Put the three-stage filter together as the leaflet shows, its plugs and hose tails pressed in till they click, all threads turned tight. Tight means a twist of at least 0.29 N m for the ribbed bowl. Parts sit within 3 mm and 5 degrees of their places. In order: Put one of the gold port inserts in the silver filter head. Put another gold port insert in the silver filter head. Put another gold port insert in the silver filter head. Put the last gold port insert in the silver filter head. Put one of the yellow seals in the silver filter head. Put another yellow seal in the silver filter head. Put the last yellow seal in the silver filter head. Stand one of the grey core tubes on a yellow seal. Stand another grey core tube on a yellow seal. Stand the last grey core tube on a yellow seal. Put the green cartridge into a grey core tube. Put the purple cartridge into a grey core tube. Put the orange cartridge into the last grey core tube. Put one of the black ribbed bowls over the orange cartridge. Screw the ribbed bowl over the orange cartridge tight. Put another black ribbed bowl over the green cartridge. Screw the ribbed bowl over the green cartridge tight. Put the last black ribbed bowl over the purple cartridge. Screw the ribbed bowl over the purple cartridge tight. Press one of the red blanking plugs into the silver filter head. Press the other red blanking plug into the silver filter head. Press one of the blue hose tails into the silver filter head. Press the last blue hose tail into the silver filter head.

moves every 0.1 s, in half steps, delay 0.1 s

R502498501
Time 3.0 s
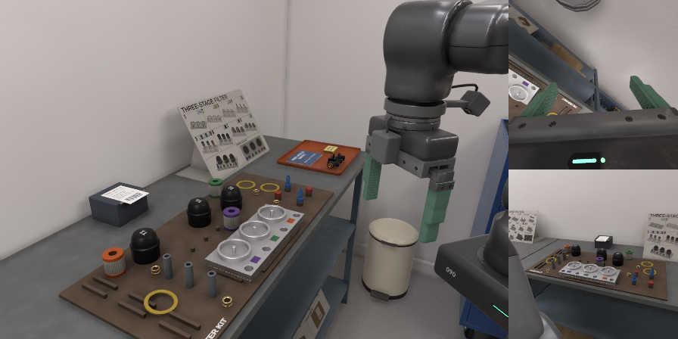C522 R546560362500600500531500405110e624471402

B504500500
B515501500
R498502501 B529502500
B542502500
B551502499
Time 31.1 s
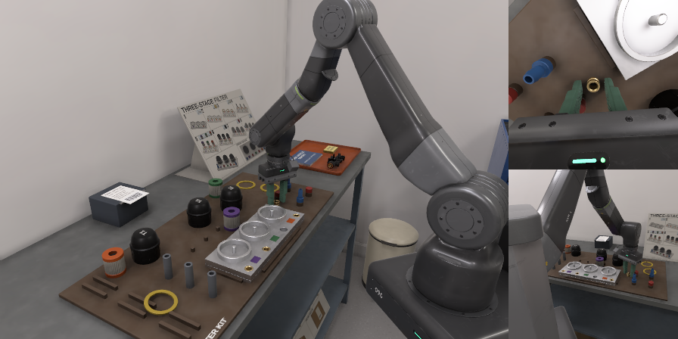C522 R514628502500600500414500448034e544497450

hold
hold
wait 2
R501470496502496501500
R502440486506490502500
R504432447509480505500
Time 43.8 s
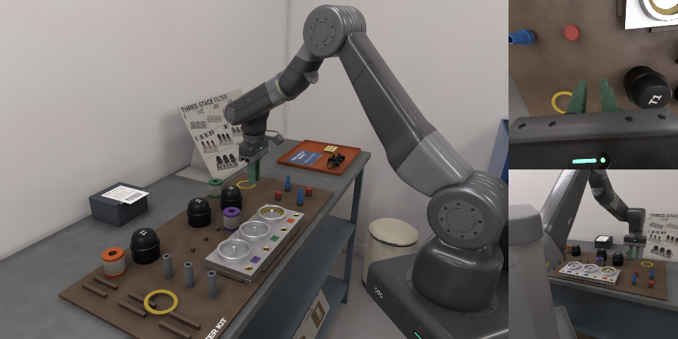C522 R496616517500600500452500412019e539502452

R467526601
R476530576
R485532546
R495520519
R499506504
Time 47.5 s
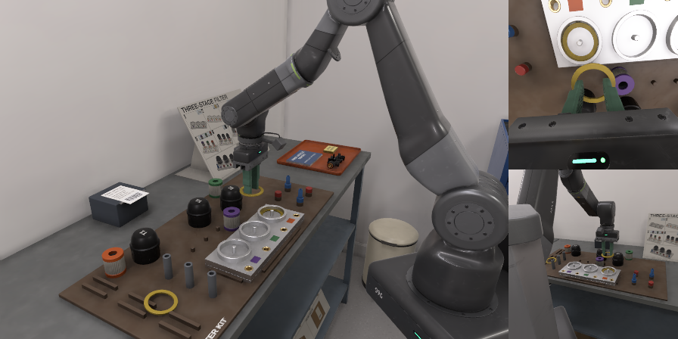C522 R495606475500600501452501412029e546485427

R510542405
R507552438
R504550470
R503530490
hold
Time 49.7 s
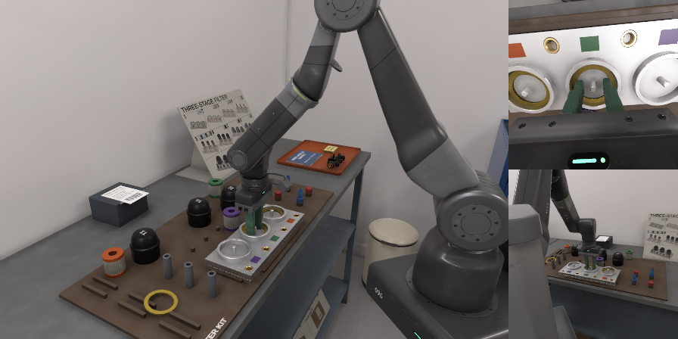C522 R497624454500600500452500412029e538488421

hold
hold
hold
R502484499
R501458498
R490432483
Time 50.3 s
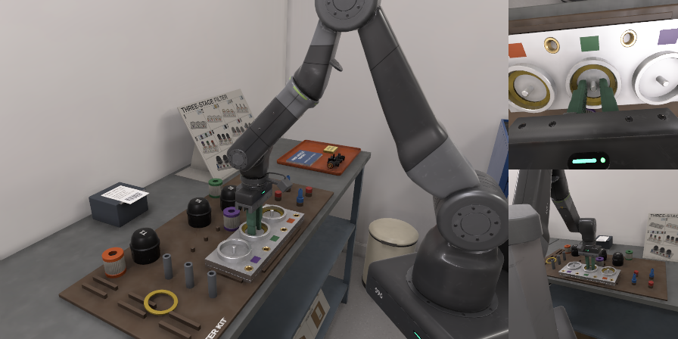C522 R497623454500600500452500412019e538488421

R472418459
R454430435
R436460418
R427484407
R426500402
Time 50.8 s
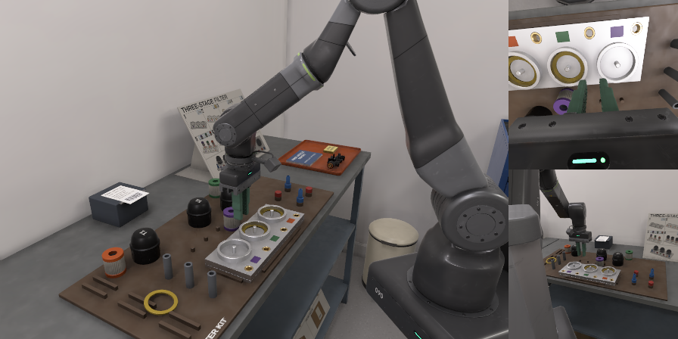C522 R487606441500600500452500412019e545482411

R426506402
R426508402
R425510404
R427514405
R430528408
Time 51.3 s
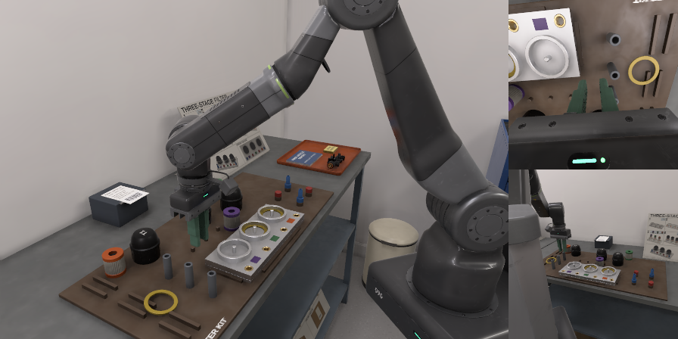C522 R466607415500600501452501412019e534488398

R436546416
R451560436
R473564463
R491548487
R499520498
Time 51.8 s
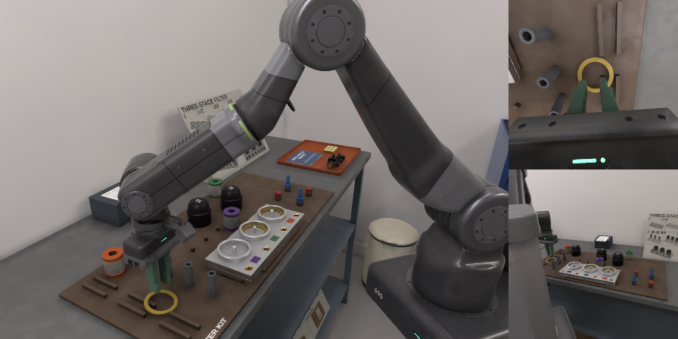C522 R450620395501600501452501412019e520501388

hold
hold
R502494501500474500500
R502490501500448500500
R502492501500440500500
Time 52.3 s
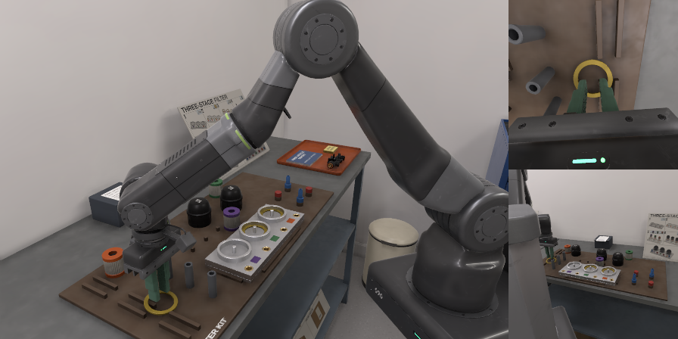C522 R450623395500600500459500409019e519502388

R502498501500440500500
R502504501500440500500
R502506501500444500500
R502504501500466500500
hold
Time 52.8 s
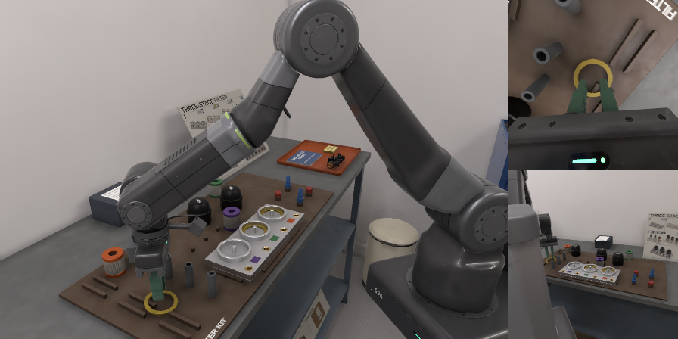C522 R450623395500600500515500401019e519502388

hold
R504502499501500511500
R504504499503500519500
R507502498504500522500
R505504497503500519500
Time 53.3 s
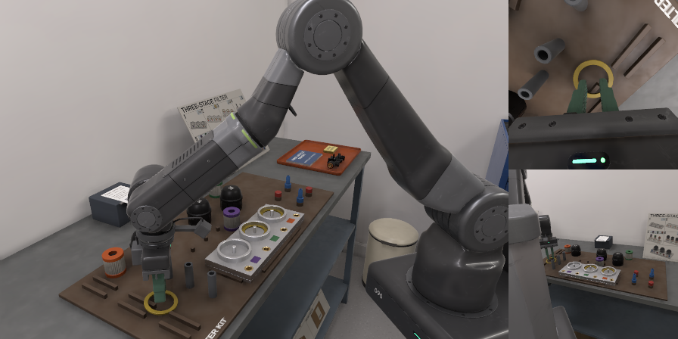C522 R450624395493600501519502402019e520500388

R501514498501500511500
R498522501
R498518501
R499508502499500502512
hold
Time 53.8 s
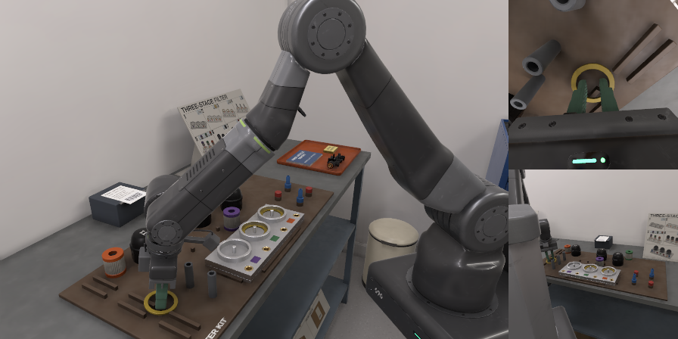C522 R450628395485599502519505402019e520501387

hold
hold
hold
hold
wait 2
R502474499501504498500
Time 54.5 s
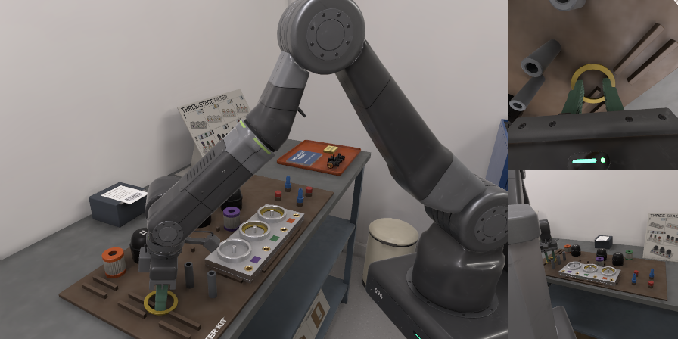C522 R450628395484599502519505402029e520501387

R506446502501508498500
R517420515501516496500
R533408532500526494500
R548418551498532493500
R565438566496532493500
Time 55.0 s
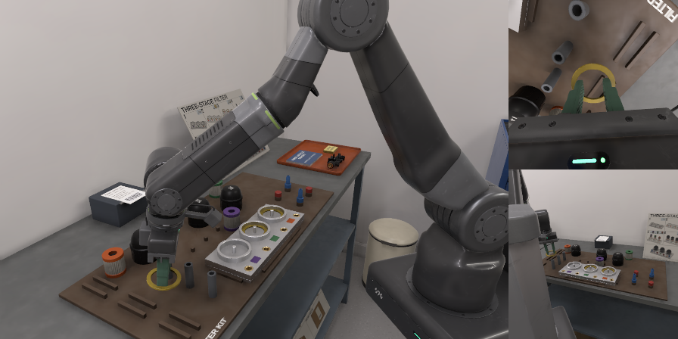C522 R453612398487599504507505400029e529492389

R574458577496532493500
R579474582498532493500
R579492582498532493500
R577510580496532493500
R569540571496532493500
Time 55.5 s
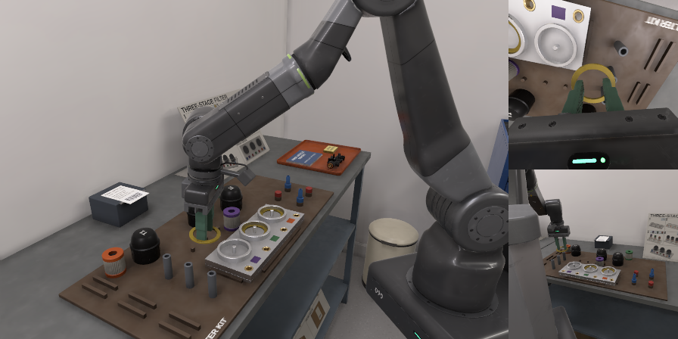C522 R473602419494600503476502403029e543482400

R557562557495530495500
R536566533497524495500
R517556513499518496500
R506532502
R502508499500502500500
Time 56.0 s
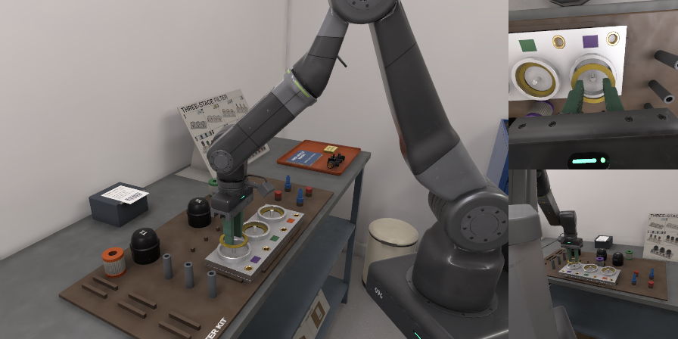C522 R485617432500600500453500412029e538486408

R502498499
hold
R502500501
R502506499
R502512499
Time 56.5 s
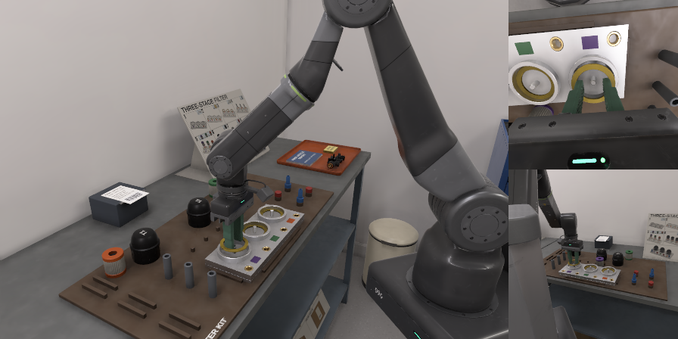C522 R485618432500600500452500412029e537487408

R502514501
R502514501
R502512499
R502512499
R502510499
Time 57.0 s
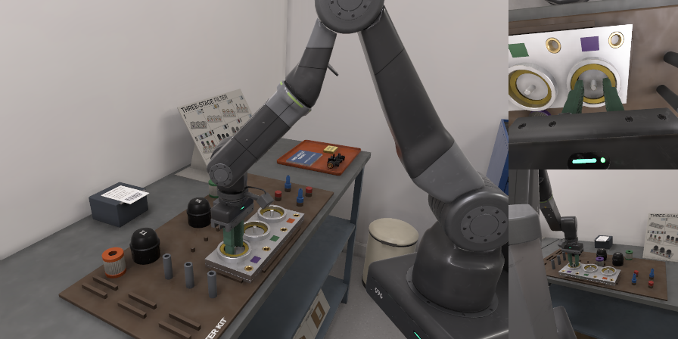C522 R485623432500600500452500412029e534489408

hold
R502500499
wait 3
R502498501500500500490
R502498501500500500490
R501498498500500500490
hold
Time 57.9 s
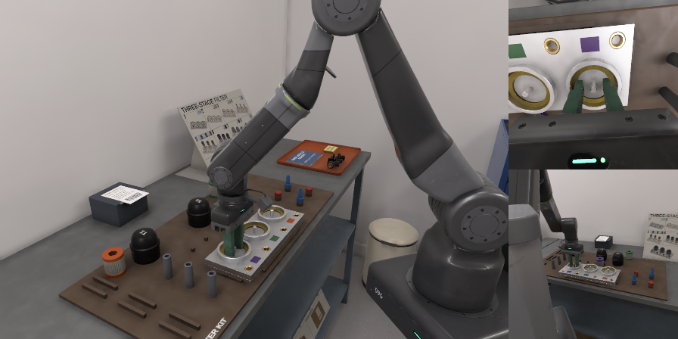C522 R485624432500600500452500412029e533489408

R502498499
hold
R502482499499500502503
R501452498
R496432476500500500514
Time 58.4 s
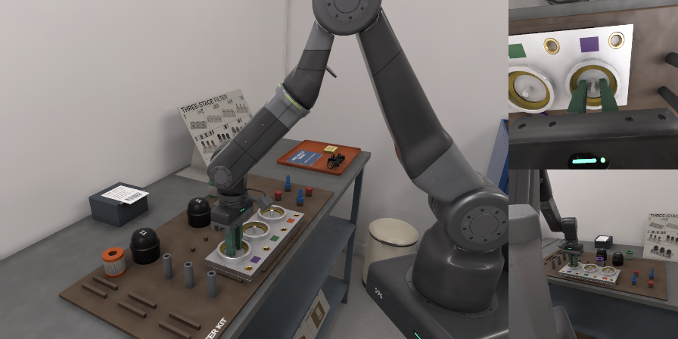C522 R485623432500600500452500412019e534489408

R484430437
R471450403
R466478384
R470506394
R479526419
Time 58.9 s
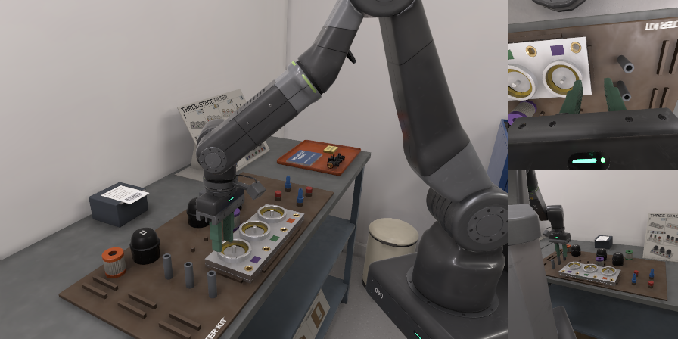C522 R479608413500600500452500412033e542483398

R488526453
R497512482
hold
R502498501
hold
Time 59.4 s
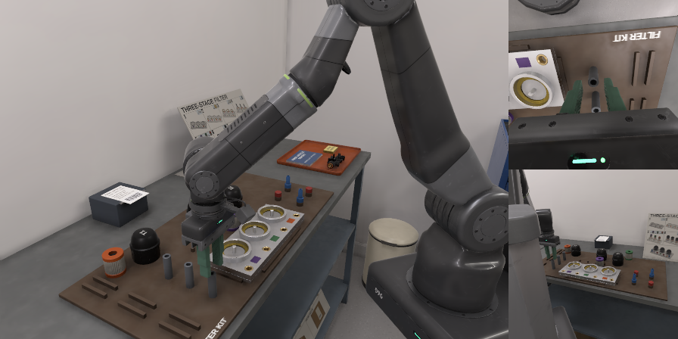C522 R476613402500600500452500412033e538486392

hold
hold
R502500501
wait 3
R502522501
R502542501
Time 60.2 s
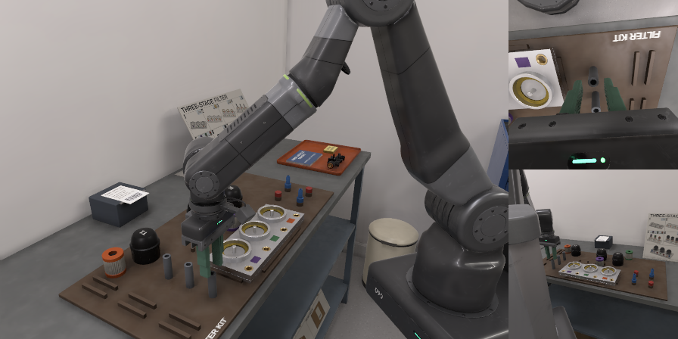C522 R476614402500600500452500412033e537486392

R502542501
R500530500
R502520501
R502510501
R502504499
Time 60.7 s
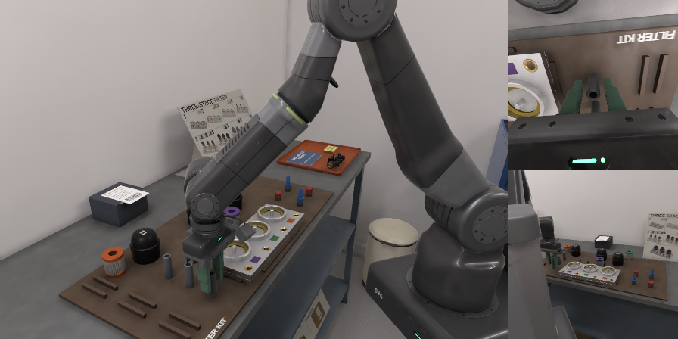C522 R475623402500600500452500412033e531490392

hold
hold
R502498501500500500477
hold
hold
hold
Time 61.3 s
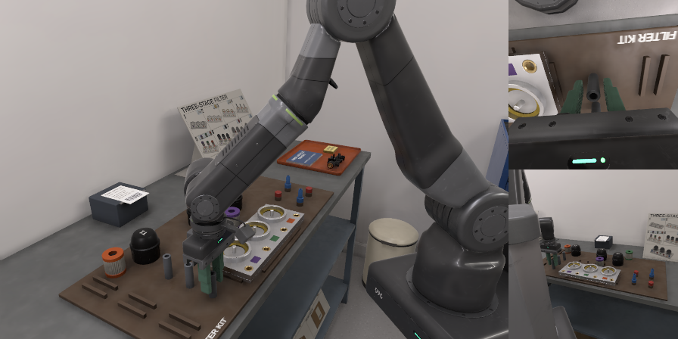C522 R475623402500600500452500412020e531491392

hold
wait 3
R503472503
R507446512
R518440547
R529452583
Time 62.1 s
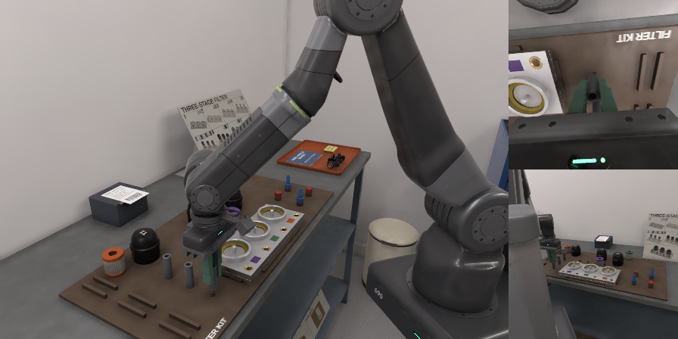C522 R476618403500600500452500412017e535488393

R533468605
R534482607
R529496587
R523506560
R512506530
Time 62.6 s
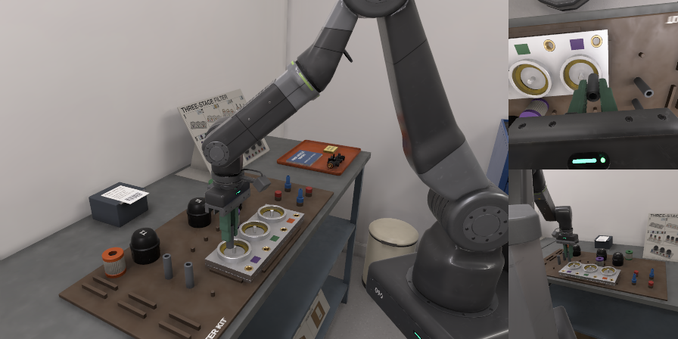C522 R484610428500600499452499412017e542483405

hold
hold
R502500499
hold
R502504499
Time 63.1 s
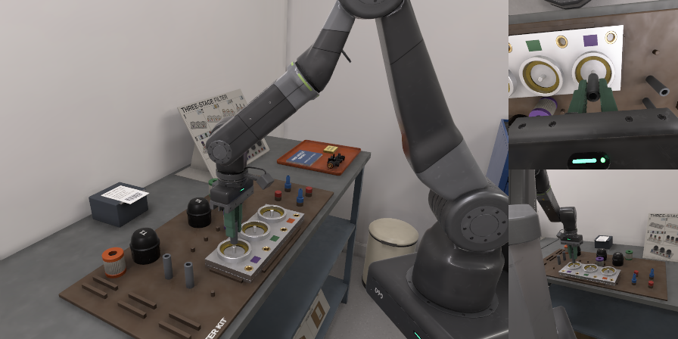C522 R485611432500600500452500412017e542483407

R501510498
R501512498
R502512499
R502516499
R502518501
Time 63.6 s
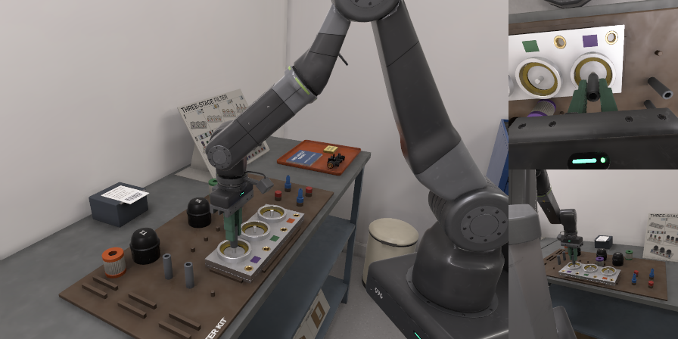C522 R485614432500600500452500412017e540485407

R502516501
R502512499
R502506499
hold
hold
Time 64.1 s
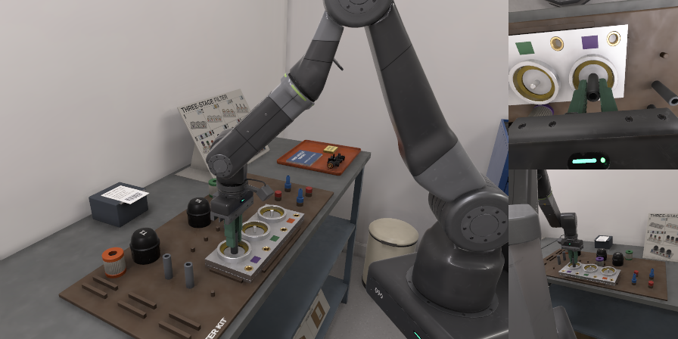C522 R485618432500600500452500412017e537486408

R502500499500500500513
hold
hold
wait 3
R502484501
R502460501
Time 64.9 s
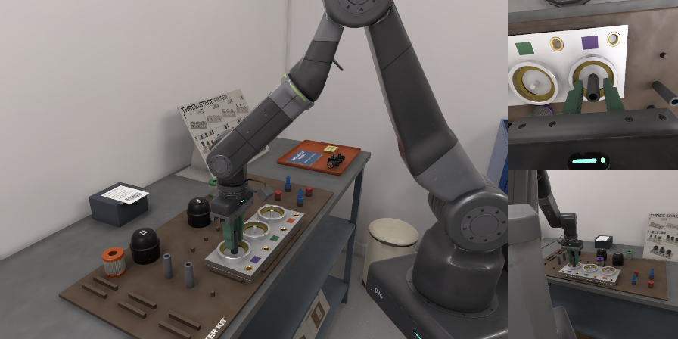C522 R485618432500600500452500412030e537486408

R501432498
R500404494
R485402481500500500503
R463420461
R446464441
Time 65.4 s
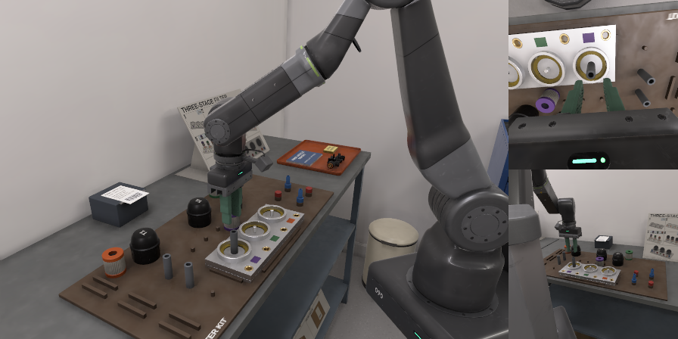C522 R484599431500600500452500412030e549479405

R436514432
R435552430500500500503
R439570435
R454570450
R473562470
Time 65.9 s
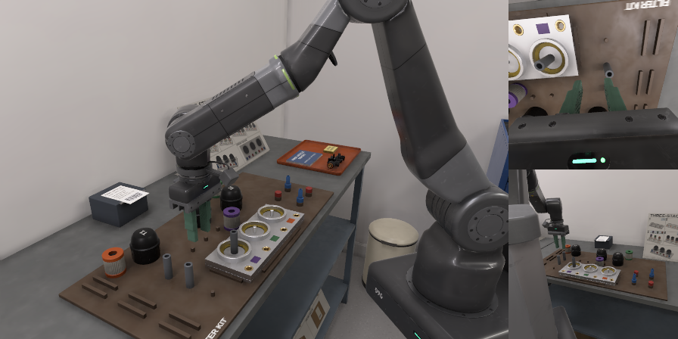C522 R467603413501600500452501412033e537486398

R489544487
R497518495
hold
hold
hold
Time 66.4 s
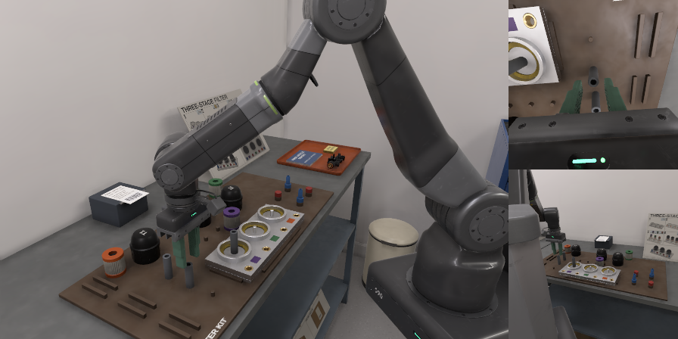C522 R463613409500600500452500412033e530491396

R502522501
R500544500
R500544500
R502530501
R504518501
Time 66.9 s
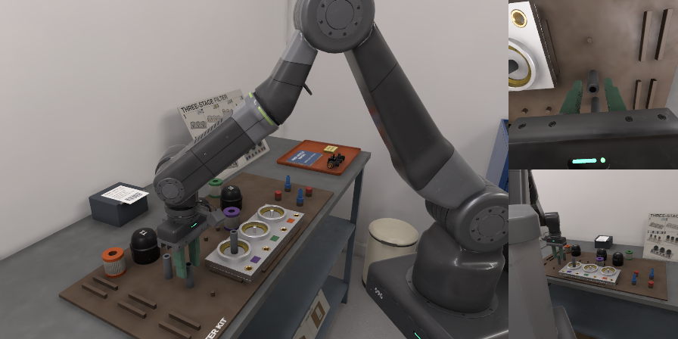C522 R462620409500600500452500412033e525495396

R504510499
R502504499
hold
R502498501500500500477
hold
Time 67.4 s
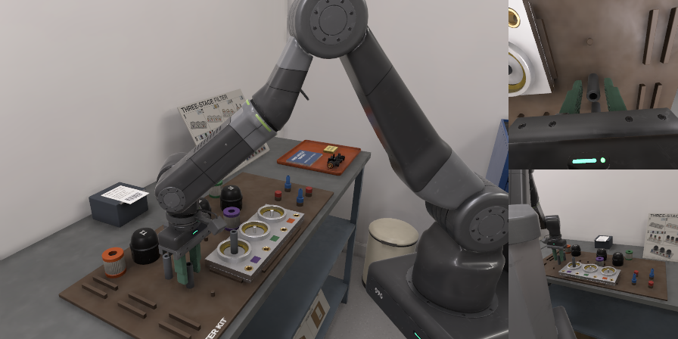C522 R462623409500600500452500412033e524496396

hold
hold
hold
hold
hold
hold
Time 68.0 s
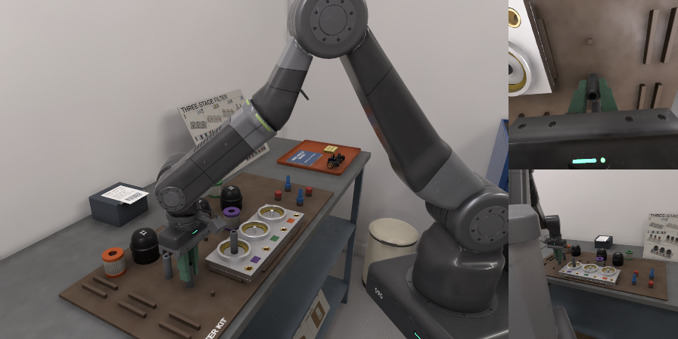C522 R462623409500600500452500412017e524496396

R502474499
R505446504
R516422517
R530412535
R548426559
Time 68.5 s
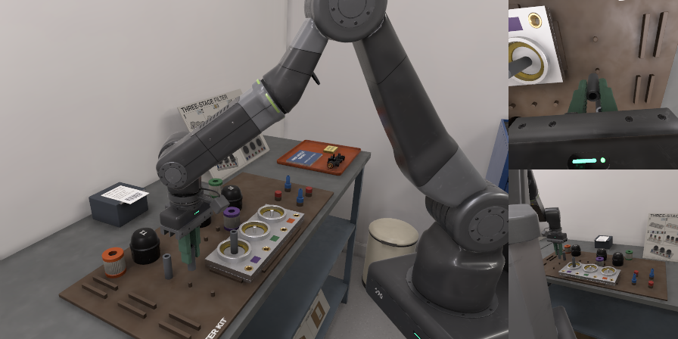C522 R464610412500600500452500412017e530491397

R562448576
R567472585
R571486588
R570496590
R570502590
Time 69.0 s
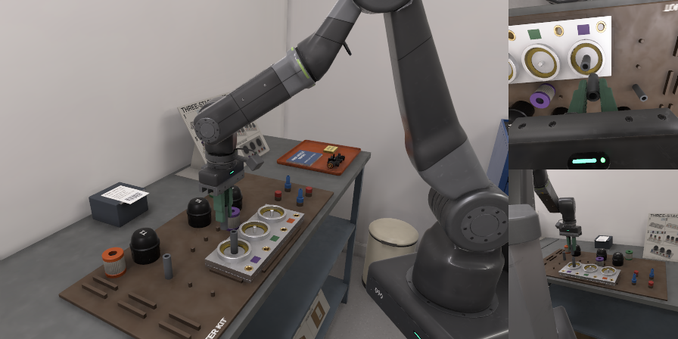C522 R482600434500600499452499412017e545481406

R569518586
R563532578
R543544554
R522546525
R509530507
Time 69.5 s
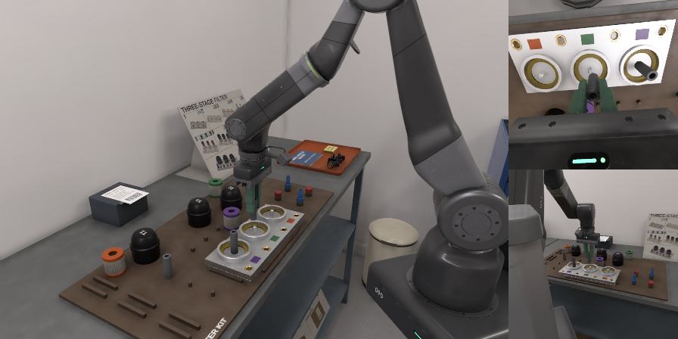C522 R497608454500600499452500412017e548481417

R504510501
hold
hold
R501504498
R501510498
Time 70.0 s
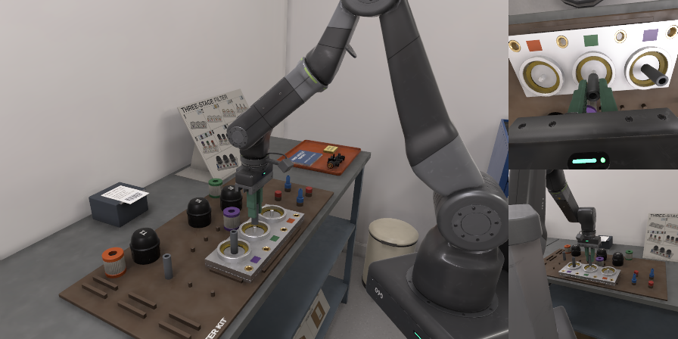C522 R497611454500600500452500412017e546483418

R501512498
R502512499
R502516499
R502520499
R502518499
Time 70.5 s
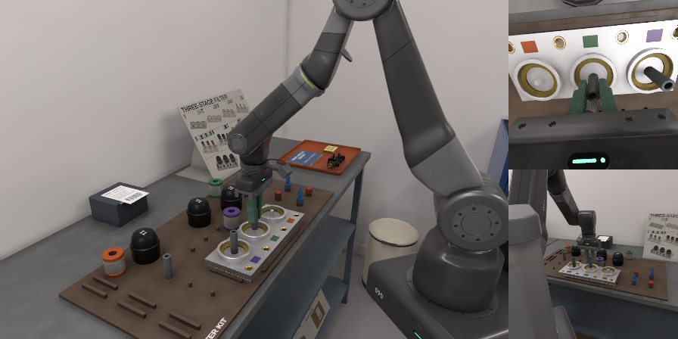C522 R497616454500600500452500412017e544484419

R502512499
hold
hold
R501500498500500500513
hold
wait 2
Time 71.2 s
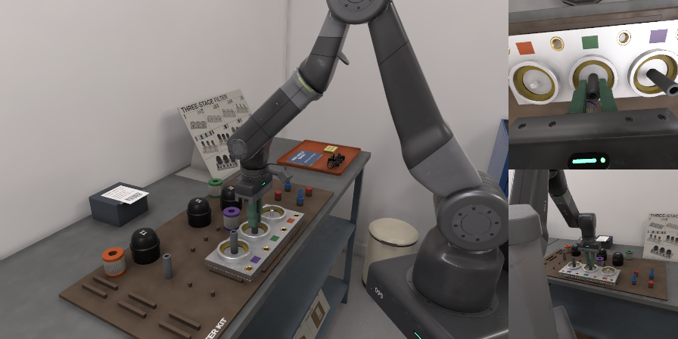C522 R497618454500600500452500412017e542485420

hold
hold
R502494499
R502468499
R501438498
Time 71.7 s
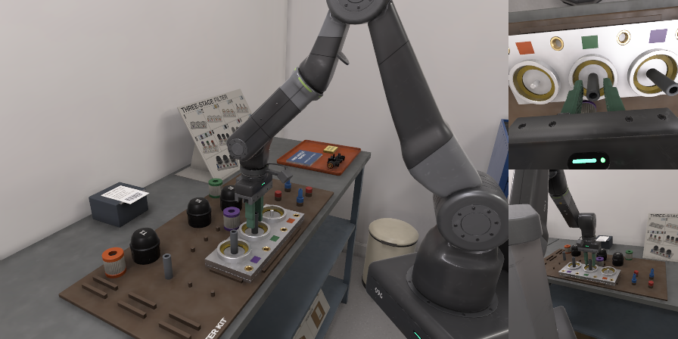C522 R497617454500600500452500412030e542485420

R497406495
R489388489500500500503
R468390472
R445406453
R422442437
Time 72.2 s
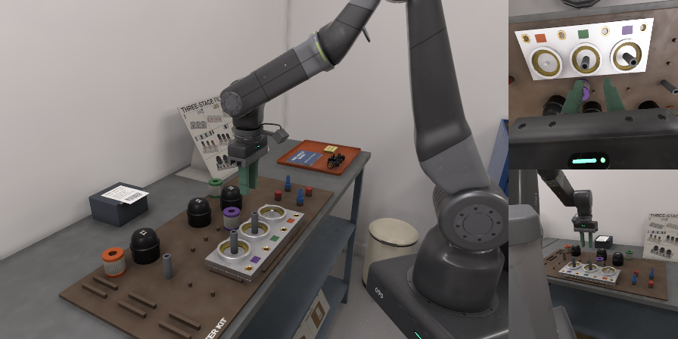C522 R492590450500600500452500412033e556477413

R409478425
R404508421
R404528421
R407544424
R414556430
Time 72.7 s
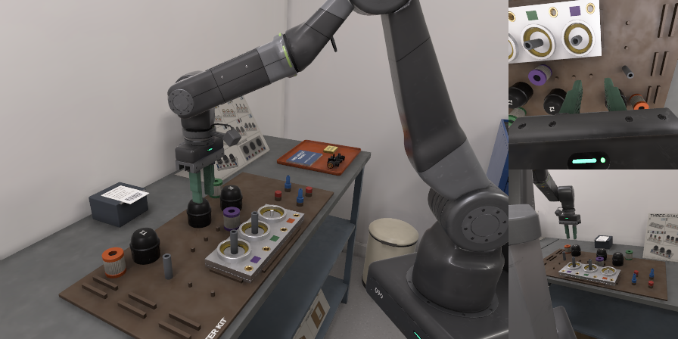C522 R466589430501600500452501412033e544482406

R424574437
R437588449
R461584468
R483568485
R497538495
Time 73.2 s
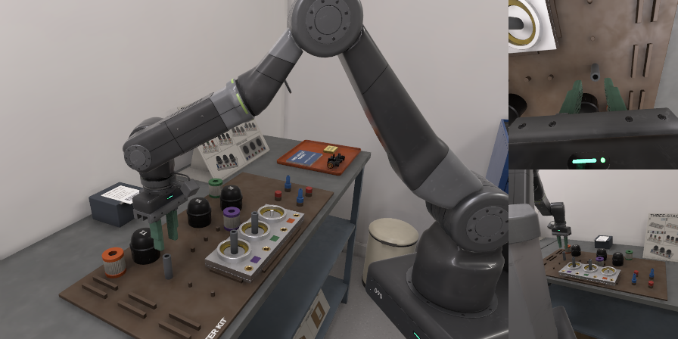C522 R449610417501600500452500412033e524496400

R502512499
hold
hold
R502524499
R502544499
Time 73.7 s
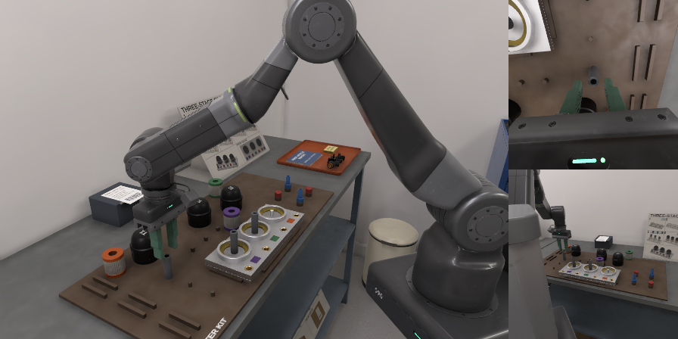C522 R449613416500600500452500412033e521498400

R501544498
R500530500
R502518501
R502510499
hold
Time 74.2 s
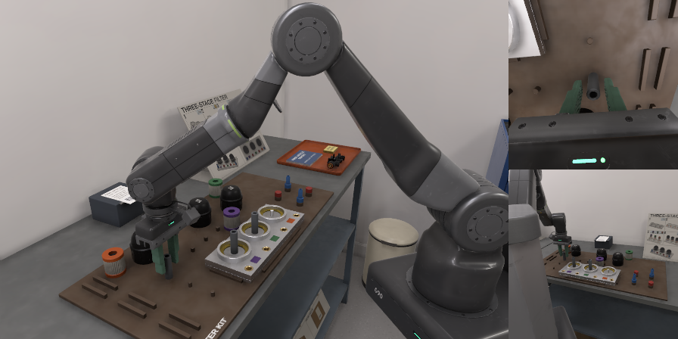C522 R449623417500600500452500412033e517503400

hold
R502498501500500500476
hold
hold
R502498499
hold
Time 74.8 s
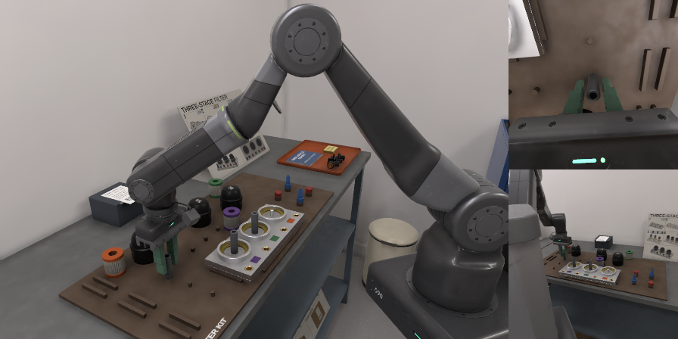C522 R449623416500600500452500412018e517503400

hold
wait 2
R504470501
R510442507
R535430531
R562436559
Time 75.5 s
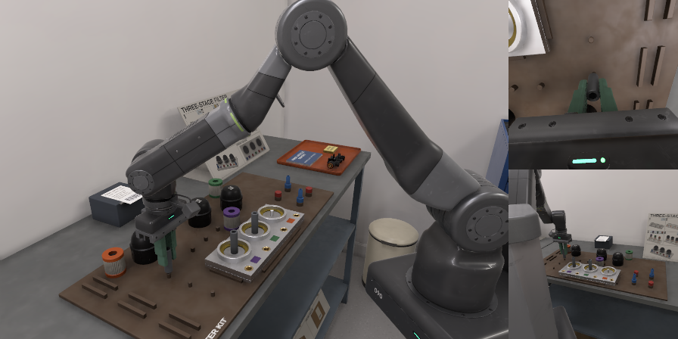C522 R450617417500600500452500412017e520500400

R580456578
R586478585
R588490585
R590492586
R590492588
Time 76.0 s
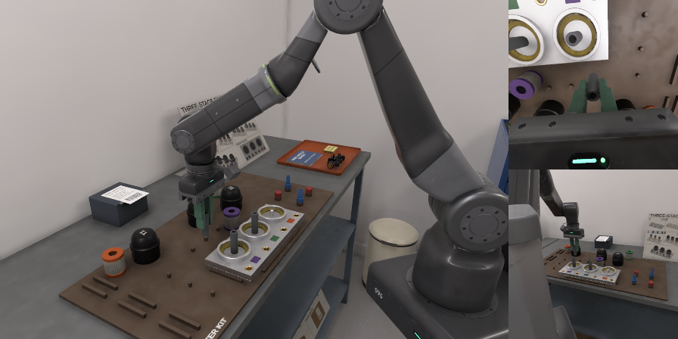C522 R471607438500600499452499412017e535488410

R590492588
R590492586
R590492586
R590496586
R585506582
